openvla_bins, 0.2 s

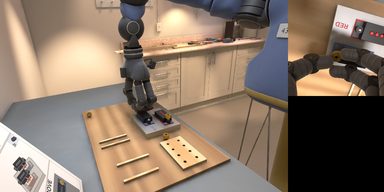R -20 44 626, 7 93 36, 57 26 -78, 1, tips 0 -16 159, 15 16 162, -15 -1 154. Camera 319, -6 -93 -36

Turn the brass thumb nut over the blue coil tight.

128 128 128 128 128 128 4 128 119 132 128 138 133 128 129 128
